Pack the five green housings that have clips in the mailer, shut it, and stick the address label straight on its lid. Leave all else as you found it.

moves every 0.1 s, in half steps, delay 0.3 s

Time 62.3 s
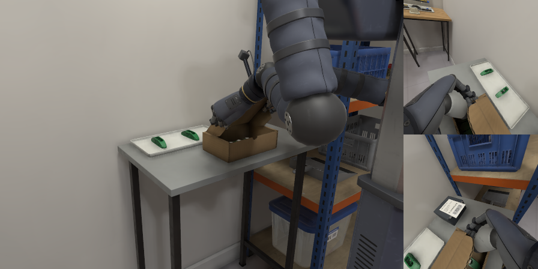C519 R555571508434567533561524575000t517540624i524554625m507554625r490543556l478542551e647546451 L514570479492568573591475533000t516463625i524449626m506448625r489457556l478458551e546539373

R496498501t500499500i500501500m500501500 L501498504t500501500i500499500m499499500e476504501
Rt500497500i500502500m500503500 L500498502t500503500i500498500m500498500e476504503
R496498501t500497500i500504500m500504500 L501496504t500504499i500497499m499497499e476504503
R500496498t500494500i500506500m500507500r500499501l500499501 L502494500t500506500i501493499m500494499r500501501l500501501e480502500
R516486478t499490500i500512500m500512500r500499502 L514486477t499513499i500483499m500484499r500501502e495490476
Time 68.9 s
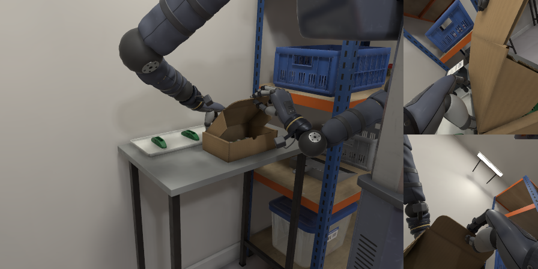C519 R541557484442507581496400506000t515542623i523555626m507555626r490540561l479540555e641544466 L514590510519597515425524438070t514496625i523411625m506411625r490460566l479461560e466516421

R494534509511500506500 Li501499501
R491532514509502504500i496485494m497486492l500501498 Lt503500500i502499501
R489528518507502503500t502510496r499501499 Lt504500500
R490522520 L507502495t505500500i503499500
R491516518 Li504499500
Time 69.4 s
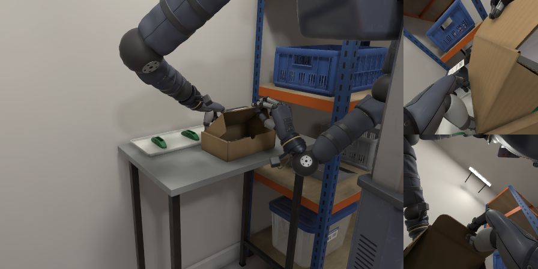C519 R542563483442489580507401491000t515545622i523556626m508556626r490541557l479541552e630545463 L513590510519597516425524438070t512496624i522411626m506411625r490460566l479461560e467516421

Rt503514495i498488495m500488494r500501499 Lt505501500
R498506509 Li504499499
Rt504517494m500490496r500502499
hold
hold
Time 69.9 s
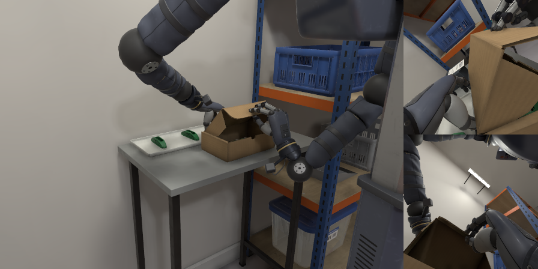C519 R540567485442486580509401489000t515540624i524553625m506554625r490542556l478541551e623545461 L513590510519597516425525438070t515496624i523411626m506411625r490460566l479461560e466516421

R500514502495502497500t502512495i498493497m499493496
R502526498493500495500t500503499i499498499m500498499r500499500 Li503498500
R500532502491500494500t500499500i500501500m500500499 Lt503500500
R495532507490502492500t500498500i500502500m500501500
R492526512490502492500t500498499i500502499m500501499
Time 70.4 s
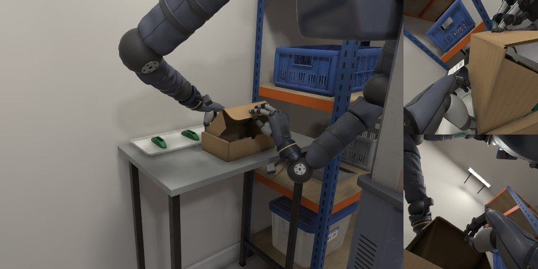C519 R540569485442487581508401490000t515539624i524554625m506555625r490543556l478541551e623545460 L513590510519597515425524438070t515496624i524411625m506411625r490460566l479461560e466515421

R490516512490500492500t500498499i500503499m500501499
R492510512488500492500t500490499i500511499m500508499r500499502l501498502
R496506509486500491500t500490499i500512499m499509499r500498506l500498505 Li502498500
R500498502481500486500i498511499m499508499r500499505
R507488493474500481500t500498500i499502500 Lt501500500
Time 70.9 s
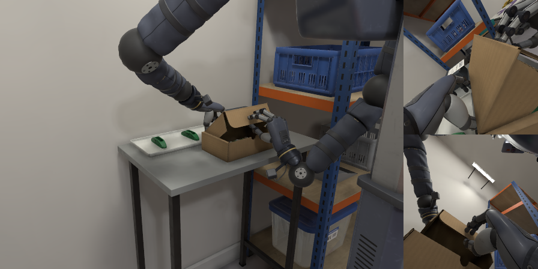C519 R540574486442496581503400497015t515532625i525560625m507563626r490542556l478541551e621545458 L513590510519597515425524438070t516496624i524411625m506411625r490460566l479461560e466515421

R511476485465502477500i499498501r500500502l501500502 Li501498500
R514468481460500473500t500502501m500498500r500500502
R513462483462500473500m500497500l501500502 Lt500501501
R508462490464500475500i500497500m500497501r500500502l500500502 Lt499501501i500499500
R505456495460500473500r500500502
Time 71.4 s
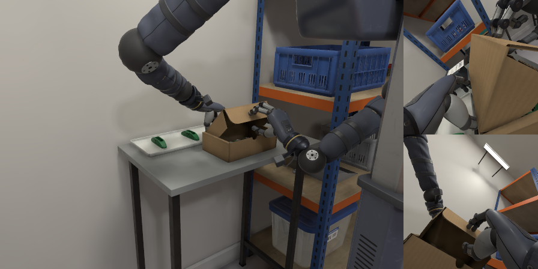C519 R541572484444524579486403520032t515524624i524570625m506572624r490541562l478539557e636545460 L514590510519597515425524438070t517496624i525410625m506411625r490460566l479461560e466515421

R503448495455500470500r500500502l500500502e536494487
R502446498451500467500e516498487 Lt499495500i499503500m500503500r500500499
R497450505448500466500i500501500r500499501e488504490 Lt500487500i499507501m500507500r500500497l500500498
R492454510446500464500e459508498 Lt500480499i499511500m500510499l501500497
R489458515446498464500e431510510 Lt499504499i500499500m501497500r500500501l500499500
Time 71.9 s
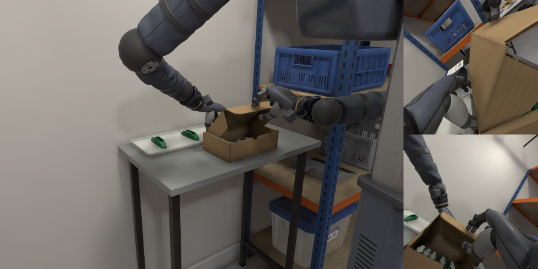C519 R543562481457566562462425554028t515525625i524567626m506569625r490541565l478539559e652544458 L514590509519597515425524439071t516497625i525410625m506411625r490460566l479461560e466515421

R479468529448498464500e405508523 Lt499510499i500494499l500500501
R466476546450498463500e381498538 Li500491499
R458484555455498468500 Li500497500m500497500l500500501
R460494555465498477500
R473500538479500486500
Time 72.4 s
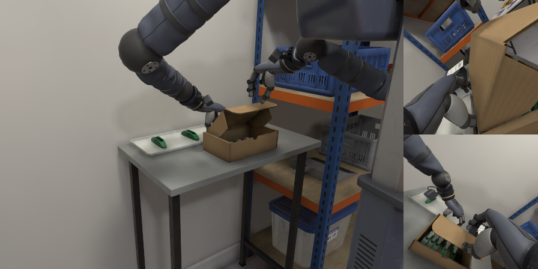C519 R541553485485596521444474579029t515525625i524568626m506569625r490540566l479539560e639546459 L514590509519597515425524439066t515493625i524412625m507412625r490460565l479461559e466516421

R489500516 Li500501500
hold
hold
R502504498
R507524493500498500500t500492500i500509500m500508500
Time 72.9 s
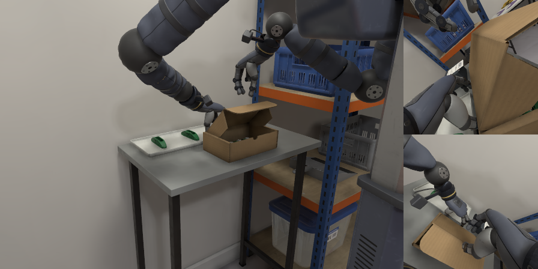C519 R534551494501600500442501581029t515525625i524568626m506569625r490540566l479539560e618542466 L514590509519597515425524439070t515495624i524410626m506411625r490460566l479461560e466515421

R513546485t500489500i500511500m500511500
R515550483
R511544485
R506540491
R503540495500500502500
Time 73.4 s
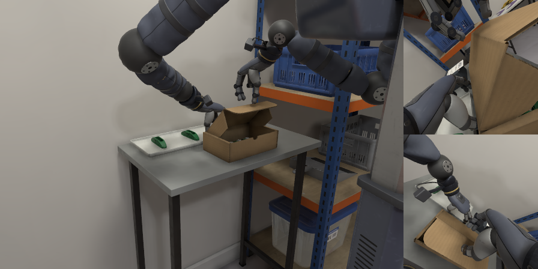C519 R536558492501600500441501581045t515517625i524577626m506577626r490540566l479539560e622543465 L514590509519597515425524439070t515496624i524411625m506411625r490460566l479461560e466515421

R502536498507498505500
R502532498514498509500
R500526502517500513500
R497524507517500513500t501502499e528502496
R494522509512500510500e518500500
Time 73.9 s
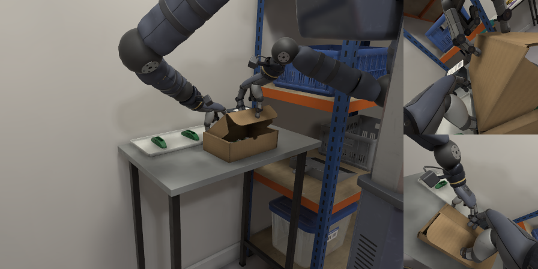C519 R537568490498600503440496580052t515513625i524579626m506580625r490540566l479539560e629545461 L514590509519597515425524439070t515496624i524411625m506411625r490460566l479461560e466515421

R492522512509500506500t501504499e509500502
R492518512t500505500
R496516509505502503500
R499516504509502506500i500498499m500498499
R504520497516500511500t501510500i500496499m500496499r500501498l500500498
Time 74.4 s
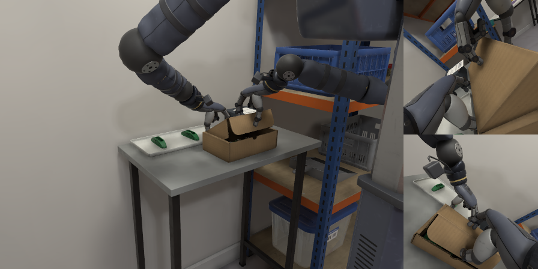C519 R536574492490598514441483579054t515511624i524579626m506580625r490540566l479539560e635545460 L514590510519597515425524438070t515496624i523411625m506411625r490460566l479461560e466516421

R507520493522500516500r500500497l501500497 Li501500500
R510520490519500514500t501509500
R510516488500500500500r500500497l501500497 Lt501500501
R508512490479502486500t500505500
R503512495467502478500r500500497l500500498 Lt501500500
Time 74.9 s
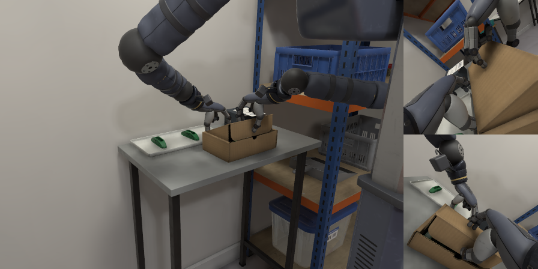C519 R536578491481595526444468576050t515513624i524577625m506579625r490540564l479539558e640546457 L514590510519597515425524438070t514496624i523411625m506411625r490460566l479461560e466516421

R502516500464500475500t500504500m500496500r500501498l500501498
R500514500469500476500m500495500e460496526
R500514500474500481500t500502500l500501500
R500514500481500487500r500500501l500500501
R502516500i500502501m500498500r500500502l500500502
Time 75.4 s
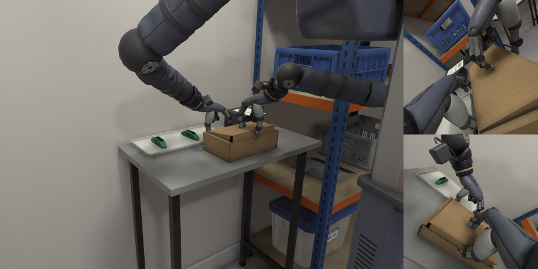C519 R538581489495600507441492580049t515515625i524577625m506581625r490541560l479540554e636546457 L514590509519597515425524439070t515496624i524411625m506411625r490460566l479461560e466516421

R500508498495500497500t500497500i500504501m500501500r500499505l500499504
R502506498l500499504
Rr500500504
Ri501504501m500501501
R502502502500498500500t500498500i501506500m500503501 L500496502t500495500i500504500m500504500
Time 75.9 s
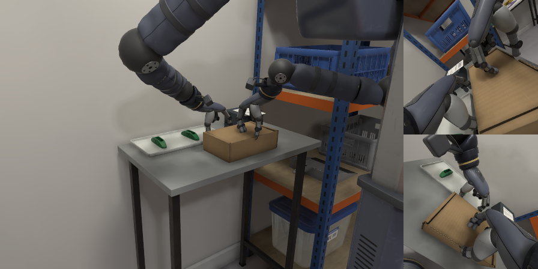C519 R538583489503600497441504581047t515516625i523577625m506579625r490540563l478540557e631545460 L514590509519597515425524439070t515496624i524411625m506411625r490460566l479461560e466516421

R504482501505490507500t500498500i501507500m500504501 L498472502t500488500i500512500m500512500
R511460506513482516500i501507500 L497446505498498500500t500488500m500512500
R524448518522474526500i500501500m500501500 L498422502498486500500t500489500i500512500m500512500e460446496
R539452531525468534500i500498500m500499499 L502414498496472503500t500490500i500512500m500512500e455434489
R547470542525468532500 L506430491495464503500t500491500i500512500m500512500e469456478
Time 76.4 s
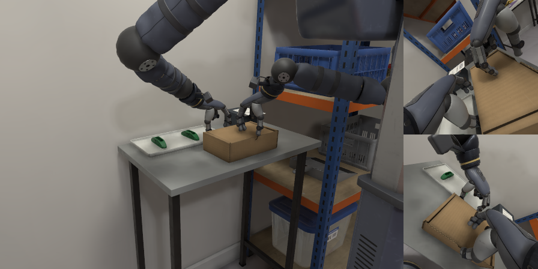C519 R538580489499600500437500578054t515513625i524583625m506582626r490541566l478539559e633545461 L514586510519597515425524438056t515489624i524418626m506418625r490460566l479461560e465514421

R549488549522472528500 L512454487492462502500t500491500i500512500m500512500e491496467
R550498555522474528500 L509470486492458500500t500490500i500506500m500505500e508528458
R554502565527474533500 L505474485492452502500t500497500m500502500e518540456
R555506569530476539500 L507474484493446504500t500493498i499505498m500505498r500500499l500500499
R547510570535490542500 L509474484493444504500t499500500i500502500m500501500r499500500l501500500
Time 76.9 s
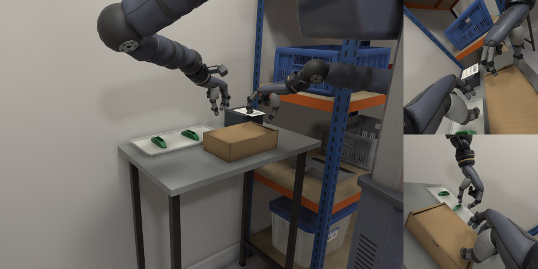C519 R548572500470594516424466555054t515513625i524582625m506581625r490541566l478539559e659539469 L515569508513598515444519419024t516474624i524436626m506436625r490460566l479461560e458504416

R534518567536504546500 L509476482493442504500t500492498i499505499m500504499r500500499l500500499
R522528559533516544500 L508476480493442504500t500499501i500499501m500499501r500500501l500500501
R513534553531526543500 L506478480491442504500t500495499i500502499m500503499r501500500l500500499
R504534550529530541500 L507480482491444504500t501490497i499504498m499505498r500500497l500499498
R500534549524528538500 L509482486491450504500t500502500i500498500m500499500r499500500l501500500
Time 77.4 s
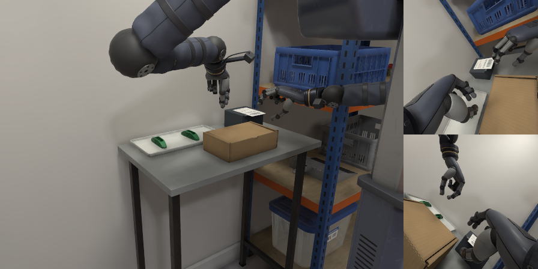C519 R558574520437568536440427532054t515512625i524582625m506581625r490541566l478539559e670537457 L517562503504599512490512401012t515467623i523441625m506439625r490460565l479461559e465516407

R494534542518520527500 L510484490493460504500m500497501r500500501l500500501
R490532531509512516500 L509490492495472503500r500500502
R491518516504506507500 Ll500500501
L502500498498496500500t500501501
hold
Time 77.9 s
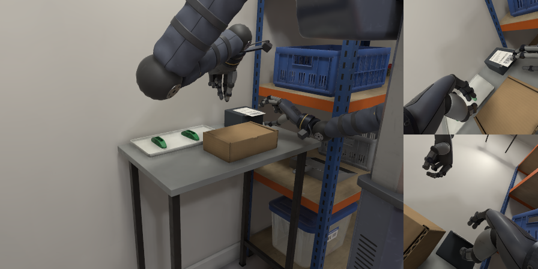C519 R558582533430536562473407524054t515512625i524582625m506581625r490541566l478539559e637547442 L518557499498600506534506406012t515466623i523439625m506439625r490460566l479461559e477528411

hold
R489500516t500505500i499495500m500495500
R478500533500498500500t500512500i499488500m500488500
R475498538i500488500
R479500529t500511500i500489500m500490500
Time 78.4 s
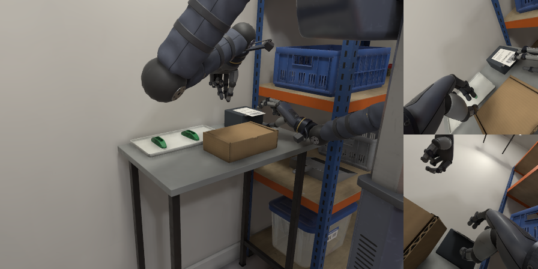C519 R557583535431535563475406524054t515513625i524582625m506581625r490541566l478539559e633547445 L519556498497600505538505407014t515468624i523439625m506439625r490460566l479461560e479529412

R489500516t500504499i500498500m500498500
Rt500501500i500497500m500498500
Rt500503499i500497499m500498499
Rt501510498i499493499m500494499r500500498l501500498
Rt500504500i500495500m500496500r499500500l501500501
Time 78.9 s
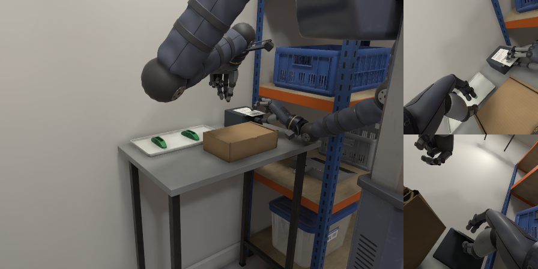C519 R552583542430534563475406523027t515526624i524568625m506568625r490541566l478539559e628546453 L519557499497600505537505407014t515468625i523439625m506439625r490460566l479461560e479529412

Rt500502501m500497501
Rt499500501i501497501m500497501r500500501
Rt500502500i500496500m500496500
Rt500504500i500495500m500495500
Rt500504500i500494500m500495500
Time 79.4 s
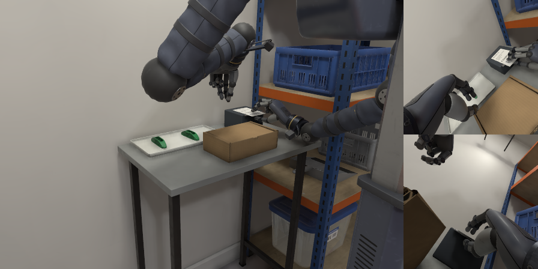C519 R552583542430534563475406523017t515531624i524562625m506564625r490540566l479539560e628546453 L519557499497600505537505407014t515468625i523439625m506439625r490460566l479461560e479529412

Rt500504500i500495500m500495500
Rt500504500i500494500m500495500
Rt500504500i500495500m500495500
Rt500504500m500495500
Rt500504500i500498499
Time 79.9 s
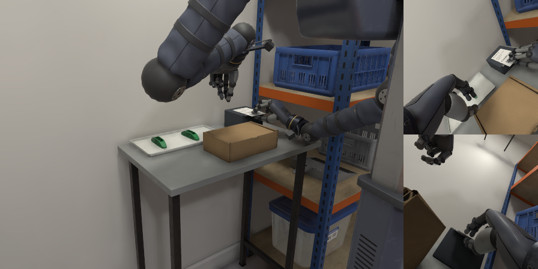C519 R552583542430534563475406523005t515536624i524555626m506556625r490541566l479539560e628546453 L519557499497600505537505407014t515468625i523439625m506439625r490460566l479461560e479529412

Rt500503499i499496498m500499499
R498500500t500509497i498493498m500497498r500500499l500500498
R498496500t501513495i497491497m500494496r500500497l500500497
R498490502t501515495i497491497
R498488502i497491496m499494497r500500497l501500497
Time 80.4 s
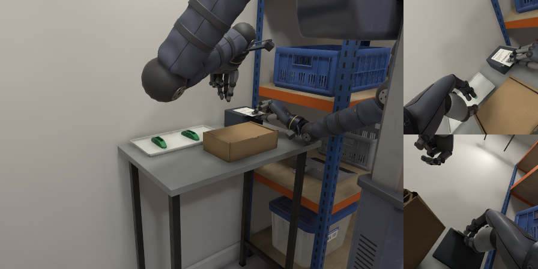C519 R552583542430534563475406523000t515538625i524552626m506553626r490541566l479539560e628546453 L519557498497600505537505407014t515468625i523439625m506439625r490460566l479461560e479529412

R498486502t502514495r500500497
R498484502l501501498
R500480500i498491497m500496498r500500497l500500498
R502478498l500500498
R505474495r500500497l500500498
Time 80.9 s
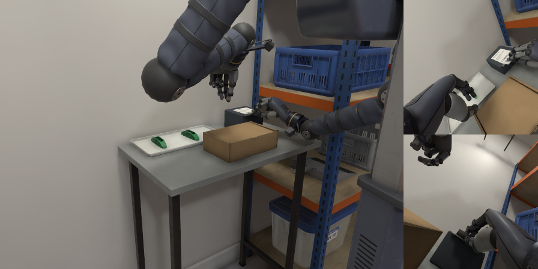C519 R552580542430535563475406523000t515540624i523551626m506550624r490540562l479539556e629546452 L519557498497600505537505407014t515468625i523439625m506439625r490460566l479461560e479529412

R509458486t502508497i499494498m500497499l500501498
R511444473r499501498l500501498
R504444450
R492454430r499501499l500501499
R472474414
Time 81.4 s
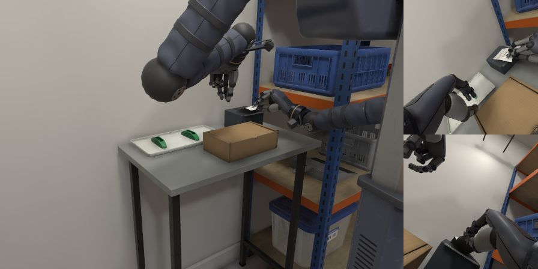C519 R553571540430535563474406523000t515540624i524549625m507551625r491540558l479540553e633547448 L519557499497600505537505407014t515468625i523439625m506439625r490460566l479461560e479529412

R456492405502498502500i498496498r500501499l500501499e492492432
R451502400e499490443
R451502400500498500500e504490450
R453504399t502510497r500501499e505488456
R454504403i500498499m499497498e503490465 L502502502
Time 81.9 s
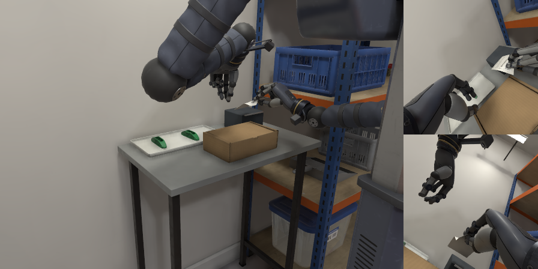C519 R548564519430534563474406523000t515539624i524549625m507551625r490542557l478541551e637545430 L519557498497600505537505407014t515468625i523439625m506439625r490460566l479461560e479530412

R461514416e500492478 L509514504500490500500e514508509
R471526435500498500500e501498494 L518530509500480502500
R486536462e504504511 L523536514502478502500
R503544483e506508521 L524538516502478502500
R508542490t504510497i499499500r500501500 L521538512500480500500
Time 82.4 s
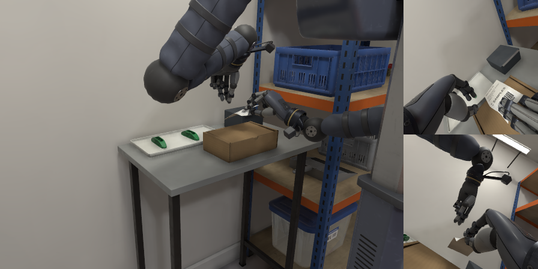C519 R537566493430534562474406523000t514539624i524547625m506551625r490543556l478542551e638543419 L520559499497600505542505409014t515468625i523439625m506439625r490460566l479461560e480530413

R510538488 L518538511500482500500
R507534486 L516538507502488500500
R506530489 L513540505502492500500
R505518495 L509538504
R502506500i499496498 L507534505
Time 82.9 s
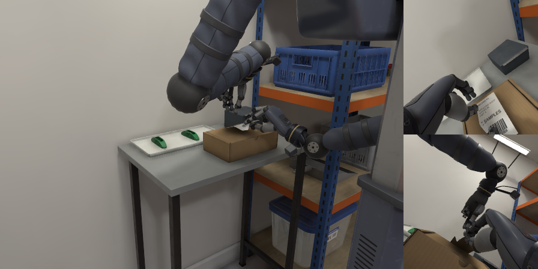C519 R537577488429534562474406523000t514540624i524549625m506551624r490543556l478542551e638544422 L525569503495600505558506419014t515468625i523439625m506439625r490460566l479461560e492537417

L505520503
hold
L500500500500500500500
hold
hold
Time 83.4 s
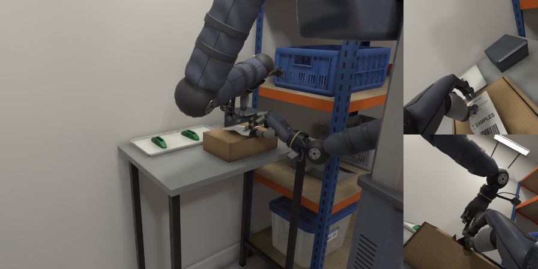C519 R538580487429534562474406523000t515540624i524548625m506551624r490543556l478542551e638544422 L527577504495600505560507420014t515468625i523439625m506439625r490460566l479461560e496539416

R500496502
R498492502500502500500
R496492503
R496492503500502500500e503500504
R496490503500502500500e505500507
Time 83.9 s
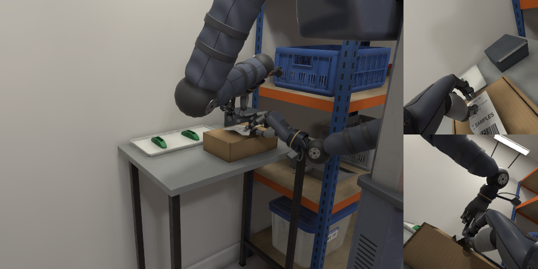C519 R538579487429534562474406523000t515540624i524548625m506551624r490543556l478542551e638544422 L527577504495600505560507420014t515468625i523439625m506439625r490460566l479461560e496539416

R498492502500502500500e505500505
Ri499498500e502500502
R500498500
hold
hold
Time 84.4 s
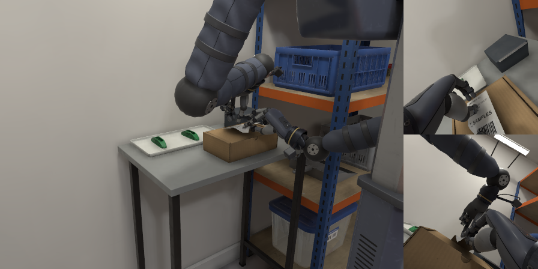C519 R537577488430535563474406523000t515540624i524548625m506551624r490543556l478542551e638544423 L527577504495600505560507420014t515468625i523439625m506439625r490460566l479461560e496539416

L500514502
L501526506500502500500
Ri499495498 L501528504
L500520502e498500502
L500516500e496500503
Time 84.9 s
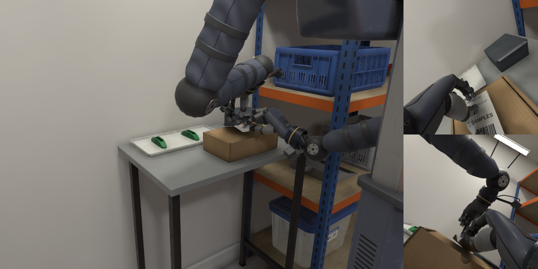C519 R537577488430534563474406523000t515541624i524550626m506551624r490543556l478542551e638544423 L527579504495600505560507420014t515468625i523439625m506439625r490460566l479461560e496539416

L500514500
L500514498
L498514498
Rt503511496i498495499m500495498
Rt503512495i498495498m500494497
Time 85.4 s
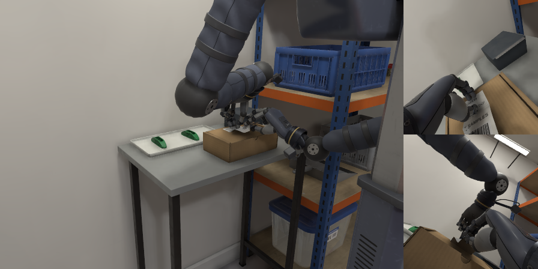C519 R537577488430535563474406523000t515541624i525549625m506551625r490543556l478542551e638544423 L528582505496600506559507419014t515467624i523439625m506439625r490460566l479461560e496539416

Rt503510497i498496499m500495498
Rt501504499i500499499m499499499
Rt501500500i501502500m500502500
Rt500498500i502506501m500503500
Rt500497499i501507501m500504500 Lt501502501
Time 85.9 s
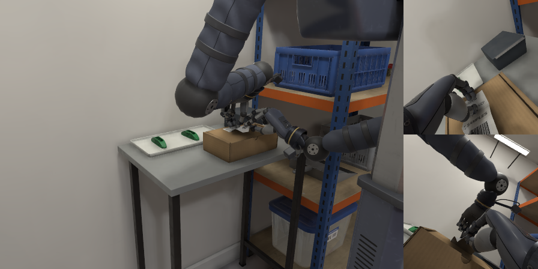C519 R537577488430534563474406523000t515540624i524548625m507551625r490543556l478542551e638544423 L528582505496600505559507419013t514467624i523439625m506439625r490460566l479461560e496539416

Rt500496499i501507500m500505500
Rt500493500i501514501m500507501r500498503l500499504
Rt500493500i500512500r500499503l500499503 Lt502502501
Rt500493501i499507500m500504501r500498507l501498506
Rt500494500m500502500r500499503l500500503
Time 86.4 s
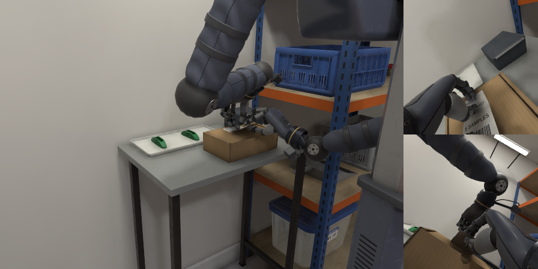C519 R537577488430534563474406523004t515536624i525553626m506556624r490543556l478542551e638544423 L528582505496600505559507419013t514467624i523439625m506439625r490460566l479461560e496539416

Rt499496501l500500503 Lt502503501
Rr500500502l500500502
Rt499500501
Rt499501500r500500502 L498516500
Rt499502500r500500502l501500501
